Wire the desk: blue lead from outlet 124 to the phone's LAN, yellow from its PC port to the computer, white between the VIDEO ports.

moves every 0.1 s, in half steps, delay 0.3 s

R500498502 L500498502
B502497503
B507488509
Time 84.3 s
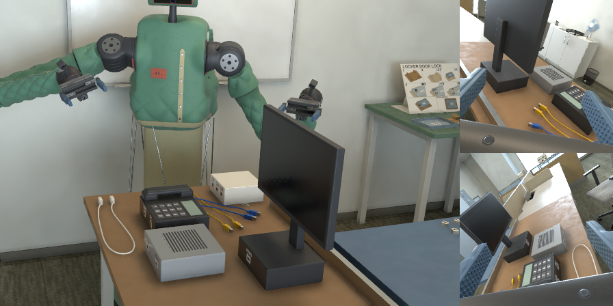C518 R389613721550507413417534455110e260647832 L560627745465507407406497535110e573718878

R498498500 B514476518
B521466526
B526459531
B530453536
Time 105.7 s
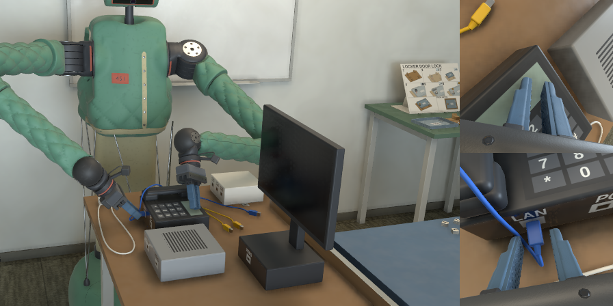C518 R435698682565572525535501406032e301585701 L481687674518581444451457424013e557671792

R465458489 L498446502
R459452488 L498432502
R463456489 L498440502
R472468492 L500454502
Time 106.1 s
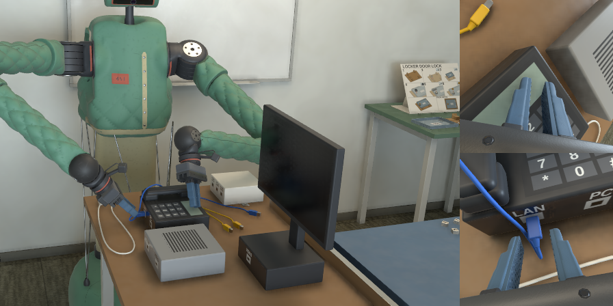C518 R432694680565572525535501406032e298583703 L481683673517581444452458423014e557670791

R482478493 L500470502
R491488498 L500482502
R498494500 L500492502
hold
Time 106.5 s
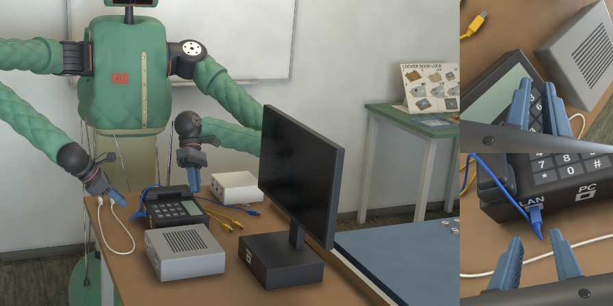C518 R424686678565572525535500406032e290579707 L480672674517581444452458423014e557666788

L500498502
hold
R501498504500500500493 L508500509502498502513e504496499
L522504518509496502500
L546510533517494505500
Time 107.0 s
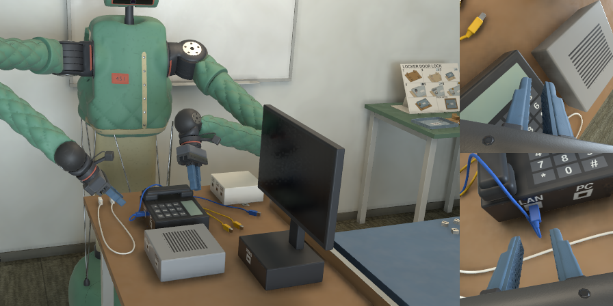C518 R424685677565572525535501406032e289579707 L480671673517581444452458423014e557665787

L570518553526492507500
L587520564529490510500
L589520565529490512500
L591522565530488514500
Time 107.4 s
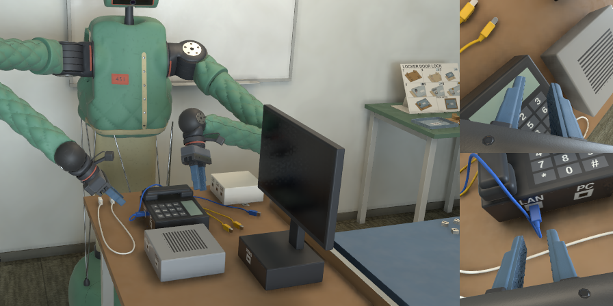C518 R424685677565572525535501406025e289579707 L485672677517585450454462419027e560664790

L591524563530488514500
L590528561528488517500
L589532557526488517500
L586532552524488516500
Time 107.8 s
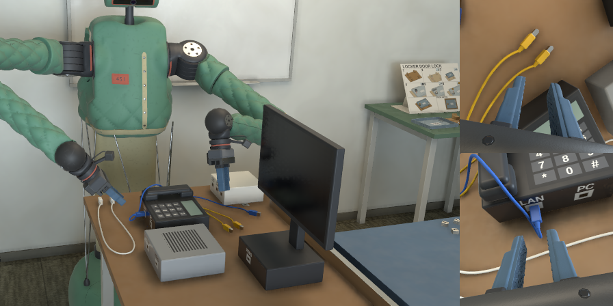C518 R424685678565572525535501406025e289579707 L505677690512595471464477410027e570662804

L570530543521490514500
L554524532517492511500
L535514519509494506500
R496498501 L519506512505498503500
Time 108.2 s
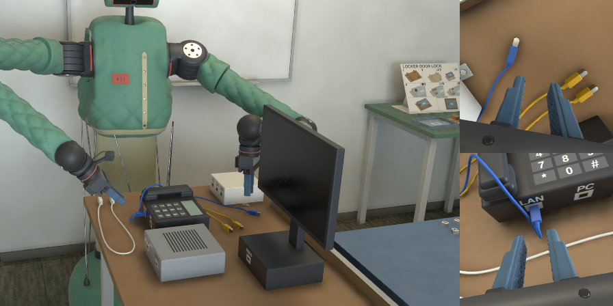C518 R424685677565572525535501406025e289579707 L524685702502600491474492404027e577659818

hold
L498498502
hold
hold
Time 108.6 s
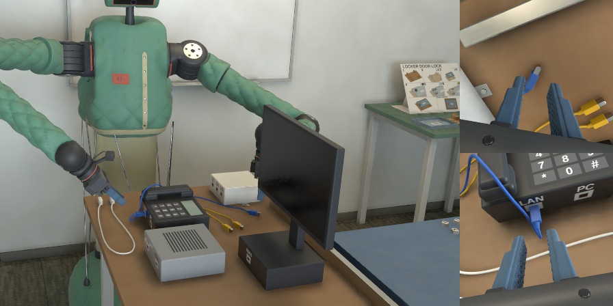C518 R424685677565572525535501406025e289579707 L533689707496600500478499402027e579658824

hold
hold
R496498501 L496496501
L494496499
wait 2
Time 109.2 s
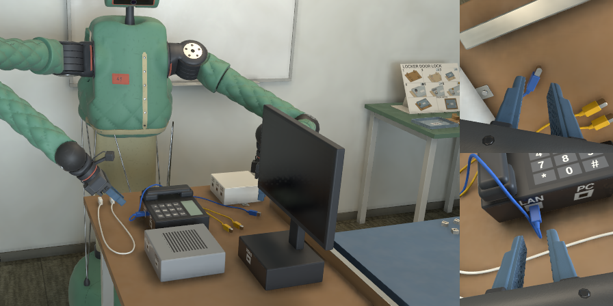C518 R424685677565572525535501406025e289579707 L534689707496600500478499402027e579658824

hold
L498502502500504500500
L494512501500508500500
L492526500500512500500
L490536500500516498500
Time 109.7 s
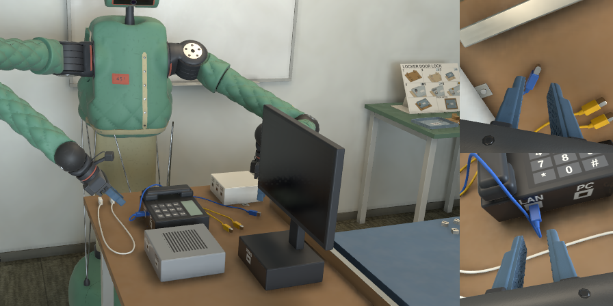C518 R424685677565572525535501406025e288579707 L533689707496600500478499402027e579659823

L492538502500516498500
L492536502500514500500
L496530501500510500500
L496524503500506500500
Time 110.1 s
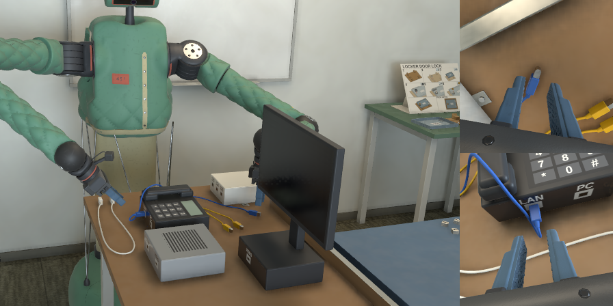C518 R424685677565572525535501406025e288579707 L532695707496600500470499405027e578660823

L496514503500504500500
L498508500
L498502500
hold
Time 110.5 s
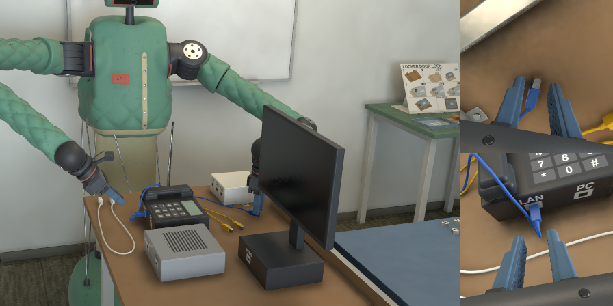C518 R424685677565572525535501406025e288579707 L531702707496600501462500408027e578662824

L498496502500502500473
hold
L498496500
hold
